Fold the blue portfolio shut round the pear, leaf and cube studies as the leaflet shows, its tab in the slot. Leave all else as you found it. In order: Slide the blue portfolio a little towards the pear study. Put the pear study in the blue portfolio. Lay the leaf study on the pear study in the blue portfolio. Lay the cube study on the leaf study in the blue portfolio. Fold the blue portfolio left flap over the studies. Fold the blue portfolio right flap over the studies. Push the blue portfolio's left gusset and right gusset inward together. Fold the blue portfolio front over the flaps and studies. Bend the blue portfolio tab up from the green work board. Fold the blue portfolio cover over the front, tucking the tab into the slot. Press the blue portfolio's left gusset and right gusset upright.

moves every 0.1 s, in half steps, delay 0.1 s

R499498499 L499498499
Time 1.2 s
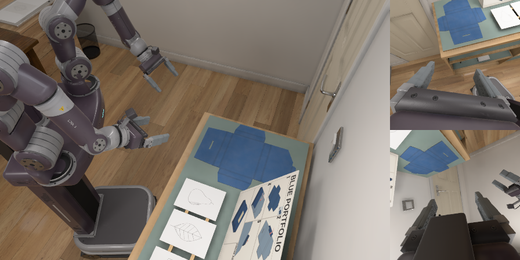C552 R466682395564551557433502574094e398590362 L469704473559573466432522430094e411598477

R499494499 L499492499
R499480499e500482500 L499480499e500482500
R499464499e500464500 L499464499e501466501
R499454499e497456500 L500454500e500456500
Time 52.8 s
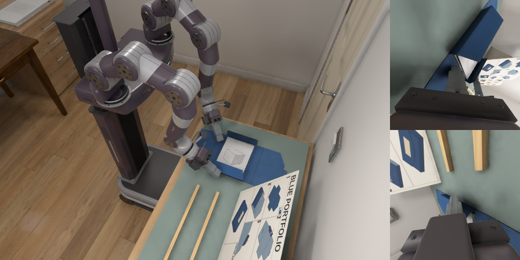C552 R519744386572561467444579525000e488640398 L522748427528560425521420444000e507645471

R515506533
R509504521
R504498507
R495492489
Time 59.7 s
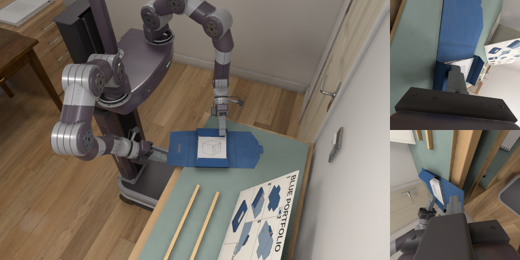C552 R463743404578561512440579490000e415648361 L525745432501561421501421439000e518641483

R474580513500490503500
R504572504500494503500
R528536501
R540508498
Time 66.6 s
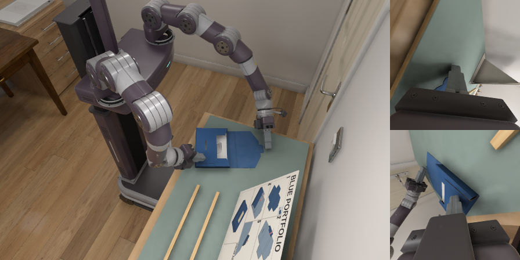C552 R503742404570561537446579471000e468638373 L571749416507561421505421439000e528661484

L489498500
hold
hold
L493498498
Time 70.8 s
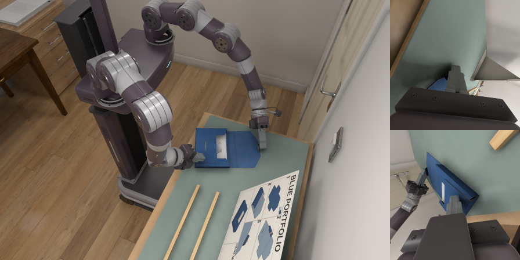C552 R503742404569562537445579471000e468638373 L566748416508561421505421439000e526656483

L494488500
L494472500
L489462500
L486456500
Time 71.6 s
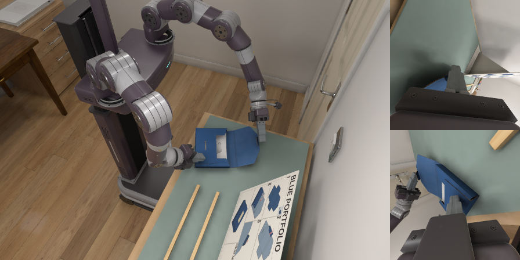C552 R503742404569562537445579471000e468638373 L563735416508561421505421439000e525641483

L443454501
L441470501
L442484500
L456492500
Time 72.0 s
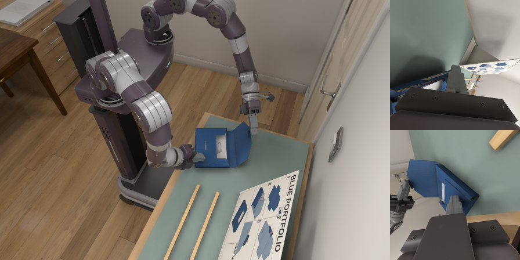C552 R503742404570562537446579471000e468638373 L553724417508561421505421439000e519628482

L496496507
L541498517
L566516532
L571536546
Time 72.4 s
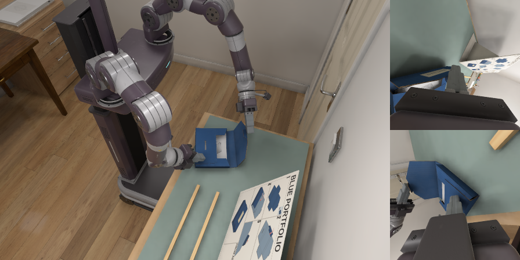C552 R503742404570561537446579471000e468638374 L552723418507561421505421439000e519627483

L552556558500508500500
L525572562500516500500
R500504500 L491580552500520500500
R500506500 L463576540499518499500
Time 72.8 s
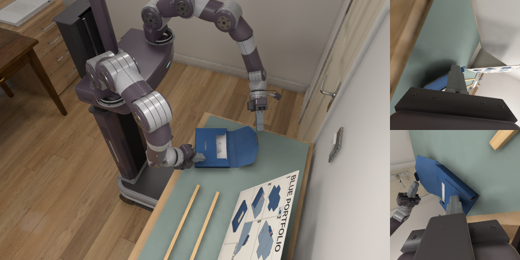C552 R503742404569562537445579471000e468638373 L563735429501561421502421439000e528641491

L443552524499510499500
R500506500 L432528509501504499500
R500506503500500500500 L425516502
R501508507 L415520498503502503500
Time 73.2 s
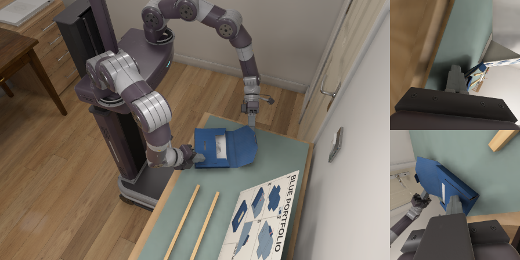C552 R503742403570562537446579471000e468638373 L555745435496561421495420440000e529648493

L435514493
L452510493
L465504495
L476498495
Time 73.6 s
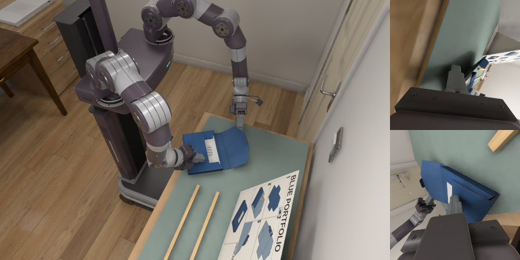C552 R503742403569562537446579471000e468638373 L543748436495561421496421439000e526646491

L477500497
L482494495
L482490495
L480490494
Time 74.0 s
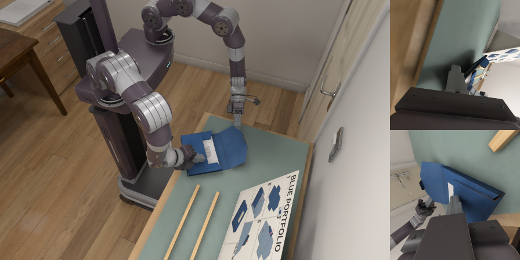C552 R504742403570562537446579471000e468638373 L540746436494561421496421439000e525644491

L479490495
L479492495
L476492495
L475490496
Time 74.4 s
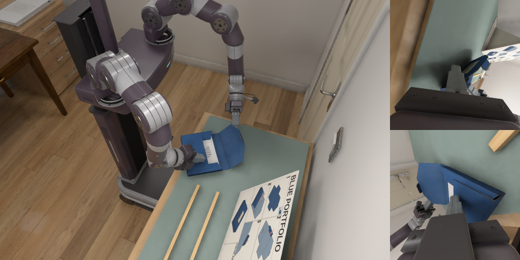C552 R504742403570562537446579471000e468638373 L538743435494561421496421439000e524641490

L475490496
L477490497
L477486497
L477482497
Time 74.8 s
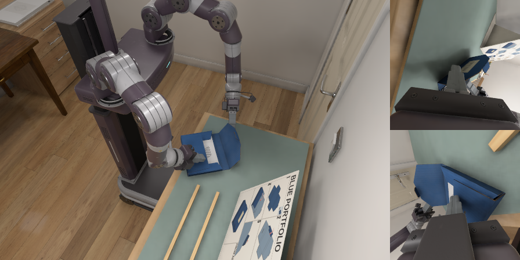C552 R504742403570561537446579471000e468638373 L534740435494561421496421439000e522638489

L475482496
L472486496
L470494498
L469502499
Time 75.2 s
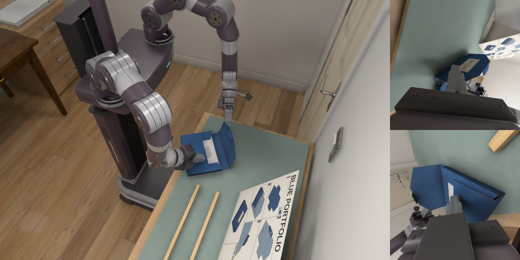C552 R504742403570561537446579471000e468638373 L529737434494561421496421439000e520633488

R498500504 L473510501
R497498503 L479512501
R491498503 L489506500
R484500504
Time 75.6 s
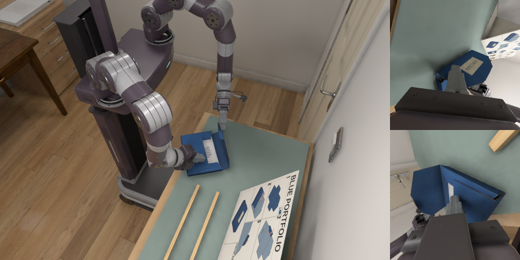C552 R504742403570561537446579471000e468638373 L524739434495561421496421439000e518634486

hold
hold
L499498501
hold
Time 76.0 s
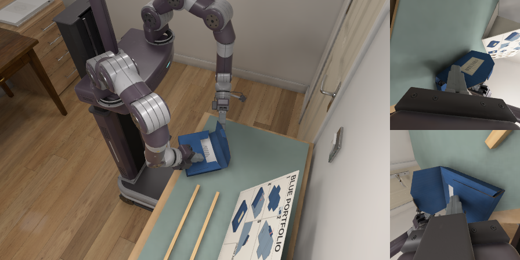C552 R502742403570561537446579471000e467638373 L524739434494561421496421439000e518635486

hold
L502482523
L506464544500498503500
L503456558500490514500
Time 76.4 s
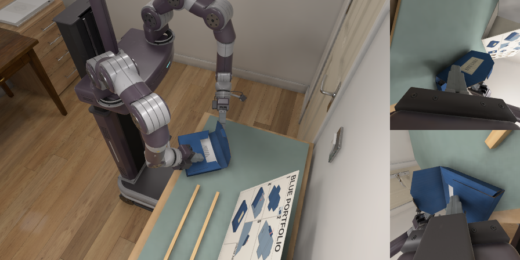C552 R502742404570561537446579471000e467638373 L524737436495561421496421439000e518633488

L500456558498478527500
L496472534497462547500
L491492508497450564500
L490502498496442575500
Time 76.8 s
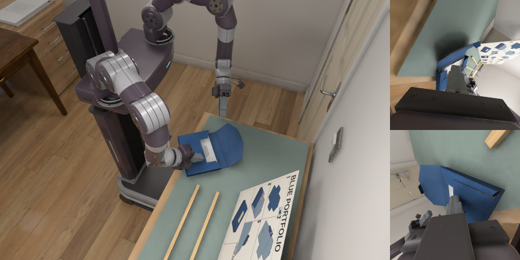C552 R502742404570561537446579471000e467638372 L525729446496560420522422441000e520626496

L489502497496438578540
L486502497496438578540
L484504498495438579526
L486504500495436579500
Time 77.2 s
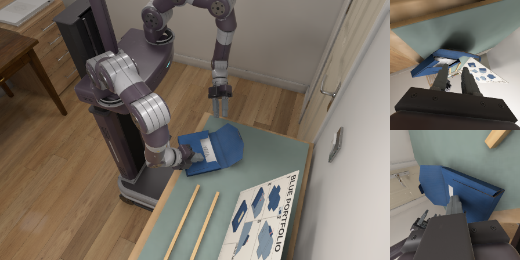C552 R502742404570561537446579471000e467638372 L522730445499556417582453467040e522628495

L486504500496438575500
L486504500497446566500
L489504500497456555500
L494502500498474532500
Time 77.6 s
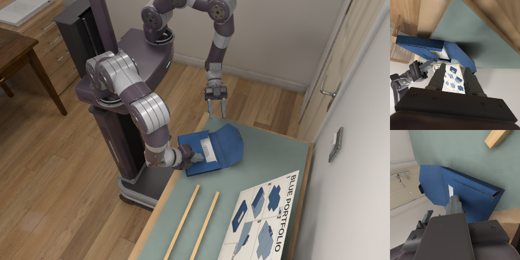C552 R502742404570561537446579471000e467638373 L519731445506556417599506511044e522630492

hold
hold
L515504505497500514500
L534512507494500528500
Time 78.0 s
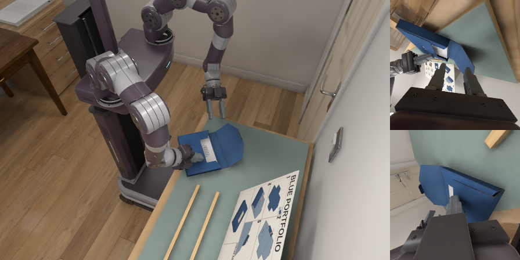C552 R502742404570561537446579471000e467638373 L519732445507556417595521522044e521630491

L541518508492500532500
L539518507491500531500
L528520495494498525500
L518522481497498517500
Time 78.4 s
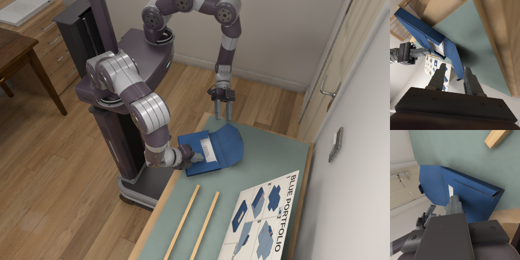C552 R502742404570561537446579471000e467638372 L527735446495551414588543521044e528636497

L507522469
L497520467499500501482
L485508473
L478494482500500500474
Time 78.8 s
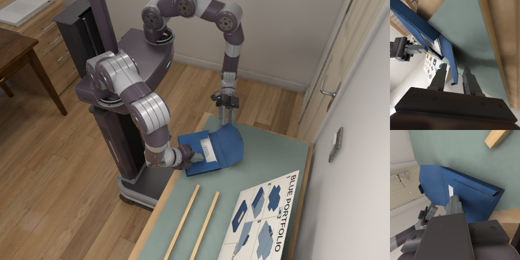C552 R502742404570561537446579471000e467638373 L529740440491549413584550520026e529642493

L474490487
L476492487
L483498488
hold
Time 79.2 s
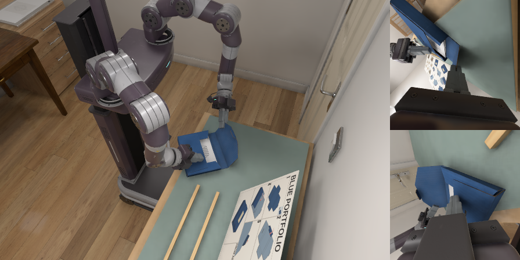C552 R502742403570561537446579471000e467638372 L524739437492549413584550520001e527641489

hold
hold
R496490501 L496498498
R494480500 L500496500
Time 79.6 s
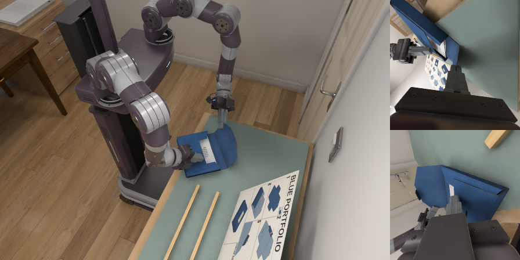C552 R502742403570562537446579471000e467638372 L524739436492549413584550520001e526641489

R493474493500504500500 L508496500501502499500
R490470487500508500500 L520494501503506494500
R490470487500510500500 L534492498503512492500
R493472490500512500500 L543492496503516489500
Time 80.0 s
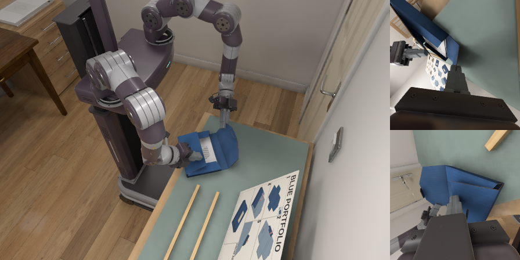C552 R500736401571562534444579473000e465633372 L527738436489550414586548517001e527640489

R490476493500514500500 L548492496502516484500
R487480495500514500500 L550494494503516483500
R490488501500516500500 L548494493502518484500
R494498505500516500500 L543494496500516486500
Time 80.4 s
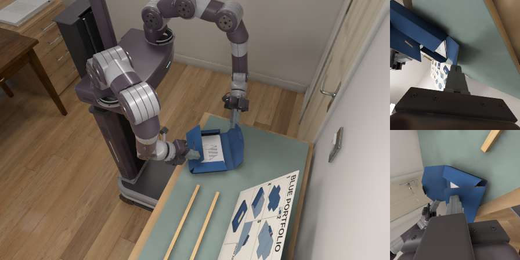C552 R498732399574562527442579480000e462628372 L537737434483553417592538506001e529639491

R500502508499512499500 L535496497499510487500
R504502510499508499500 L524498496500506492500
R501502507500506500500 L511498500500504494500
L501498501
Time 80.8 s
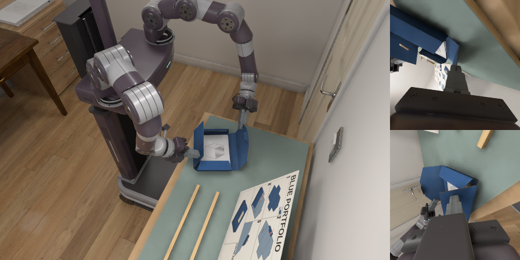C552 R499732401576562520440579484000e464630374 L544736433480554418595531498001e530641492

R499498501 L499498501501498499500
hold
hold
hold
hold
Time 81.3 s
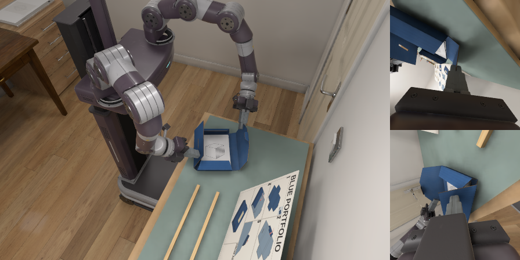C552 R499732401576562520440579485000e464630374 L544736433481555418595531498001e530640492

hold
L499500499
L499500499500500500500
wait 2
R506502497500498500500
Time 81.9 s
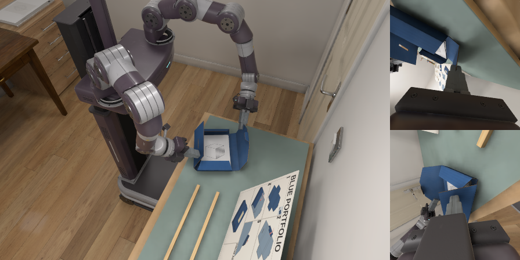C552 R499732401576562520440579485000e464630374 L544736433480554418595531498001e530641492

R513506496
R516508496
R514508498
R510510499
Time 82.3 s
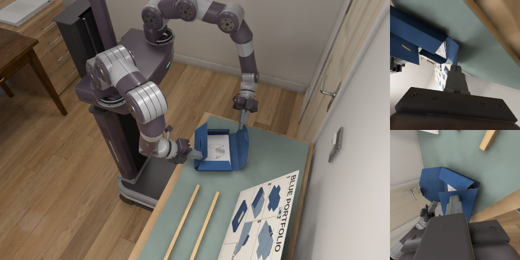C552 R502734400576562520440579484000e466631375 L544736432480554418595531498001e530641492

R504514499
R503516497500496500500
R503518500500492500500
R504516499500488500500
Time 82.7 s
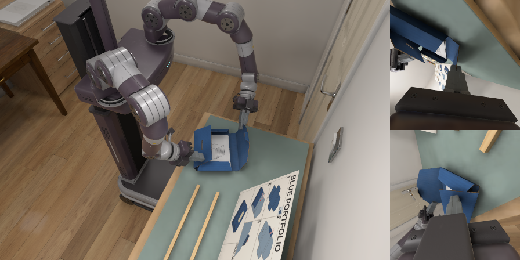C552 R503737400576561522441579483000e467633375 L544736433480554418595531498001e530641491

R503516500500484500500
R501516499500482500500
R501516499499482501500
R503514500499482501500
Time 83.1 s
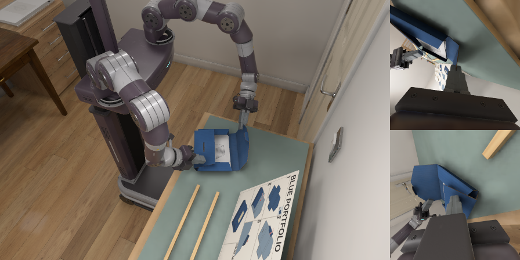C552 R504740400573561532444579476000e467636373 L544736433480554418595531498001e530641491

R503512500499482501500
hold
hold
R499502499
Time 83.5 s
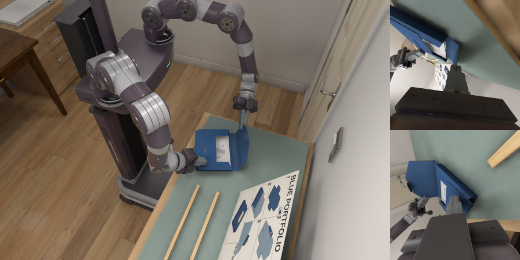C552 R505742400569561539446579470000e467638372 L544736432480554418595531498001e530641491

hold
hold
R501504499 L493496501502498484500
R504504499 L484494501501498469500
R507504499 L480494502502498462500
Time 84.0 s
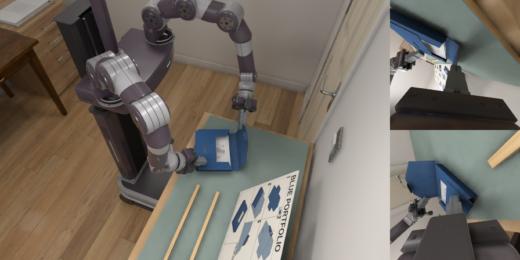C552 R505742399569561539446579470000e467638372 L543736433485555418597523498001e530640491

R510504499 L479496501502498462500
R510504499 L479498501501500463500
R510504499 L480500499502500465500
L480500499502500465500
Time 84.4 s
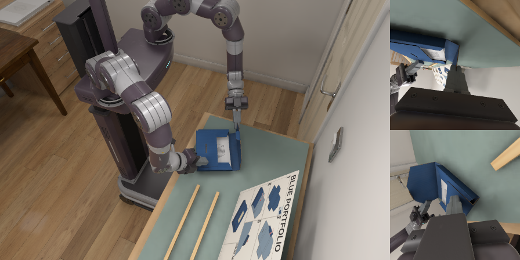C552 R506742399569561539446579470000e468638373 L539735433503556418600494499001e525635489

R503504500 L477502499504500463500
L477502499504500463500
R501504501 L477504499502500465500
L477504499501500463500
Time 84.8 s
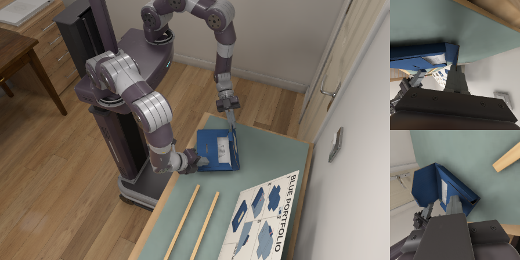C552 R507742399569561539446579470000e469638373 L535735433519553418594465499001e520635485

R501504501500500500500 L479504498502500465500
L479504498502502465500
L479504498502502465500
L479504498501500466500
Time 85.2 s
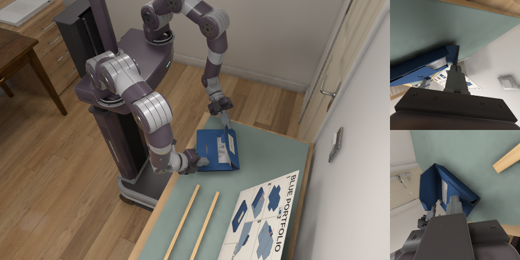C552 R507742399569561539447579470000e469638373 L531736433534546418580440499001e515640480

L477504499501500466500
L477502499501502469500
L479498498501502475500
Re501504504 L479498498502502482500e497524465
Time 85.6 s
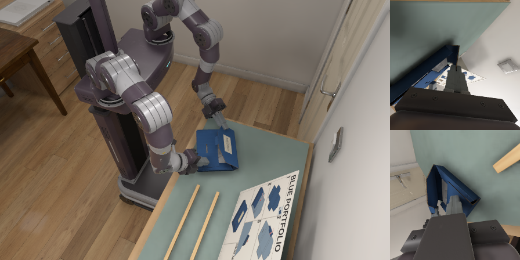C552 R507742399569561539447579470000e469638373 L527737433545536418562421500001e509647476

L479496498500502489500
L479496498
L480496497500502500500
L480498497
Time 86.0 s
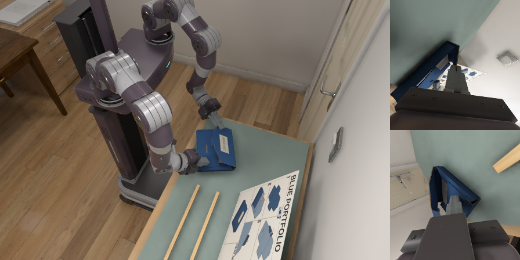C552 R507742399569561539447579470000e468638373 L523736433548532418555417500001e507651470

L483500497
hold
hold
hold
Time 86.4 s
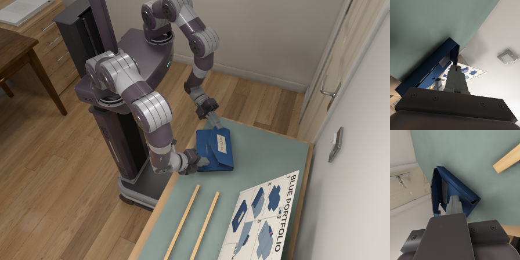C552 R507742399569561539447579470000e468638373 L521736433548531418555416500001e505651469

L496500498500502503521
hold
L497500497
hold
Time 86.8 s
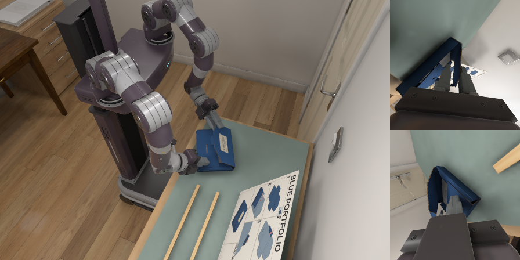C552 R507742399569561539447579470000e469638373 L521736433547532418555417500022e505651469

L501494504498500510500
L508484512498496524500
L516476520499494534500
L522472526499496537500
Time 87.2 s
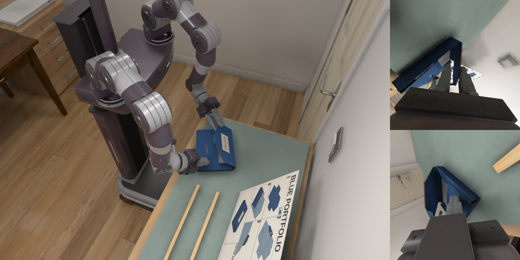C552 R507742399569561539447579471000e469638373 L522734434545537418565424501022e507647470

L520468536499498531500
L513464546499500520500
L513472543501508504478
L518488527506520489500
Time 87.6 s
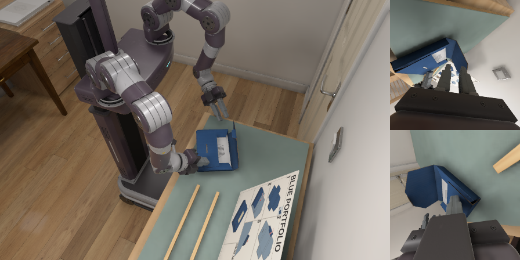C552 R507742399569561539447579470000e468638373 L526727442537545419578438502022e515634481

L522500512509526480500
L524504505510528479500
L524506502510530479500
L524508499510528479500
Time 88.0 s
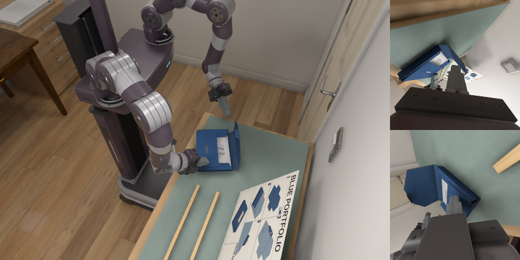C552 R507742399569561539447579470000e468638373 L531727445528546416567428483000e521632491

L526508498510528479500
L524508499510528479500
L525510501512528478500
L524510499512528478500
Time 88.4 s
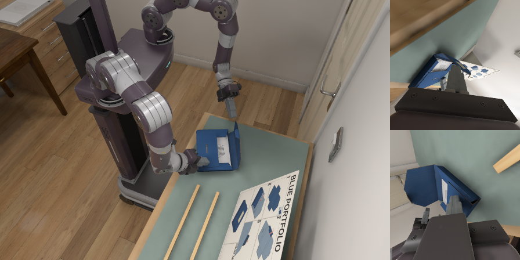C552 R507742399569561539447579470000e468638373 L537730444517549415549421464000e524632496

L524510499510528479500
L525510501510528479500
L525508501510528479500
L524510499512528481500
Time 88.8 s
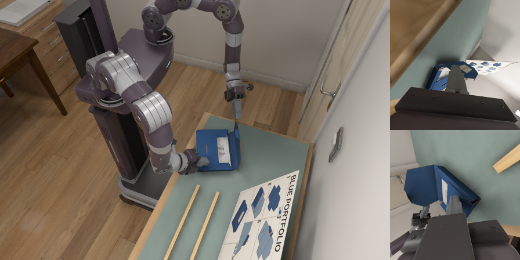C552 R507742399569561539447579470000e468638373 L543732444507554416526418449000e526633498

L525510501510528479500
L525510501510528479500
L520506501509522483500
L507502502
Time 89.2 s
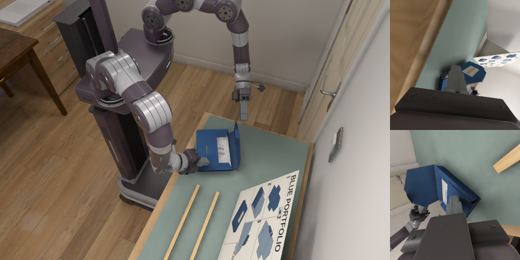C552 R507742399569561539447579470000e468638373 L548735444498560420501420440000e528634498

L500500503501502499500
hold
hold
L482508470
